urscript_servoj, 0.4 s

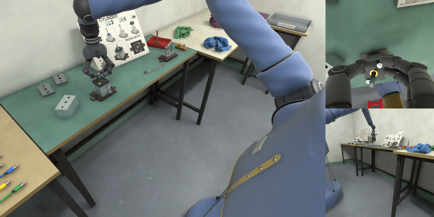R joints 125 14 -136 75 -64 41 -99, 934 -148 892, 0 0 -100, -41 -91 0, 11, tips 0 -19 159, 15 10 157, -15 19 161. Torso joints 443. Base. Camera 276 383 1420, 34 -64 -69, -87 -50 4
servoj([2.1834, 0.2454, -2.3687, 1.3009, -1.1178, 0.7223, -1.7320])
rq_move(236)
set_thumb([0.000, -0.019, 0.159])
set_index([0.015, 0.010, 0.157])
set_middle([-0.015, 0.019, 0.161])
set_torso([0.443])
set_base([0.000, 0.000, 0.0000])

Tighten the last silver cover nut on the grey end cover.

servoj([2.2416, 0.1856, -2.5158, 1.3332, -0.9337, 0.8038, -2.3385])
rq_move(254)
set_thumb([0.000, -0.012, 0.159])
set_index([0.015, 0.008, 0.160])
set_middle([-0.015, 0.011, 0.160])
set_torso([0.444])
set_base([0.000, 0.000, 0.0002])
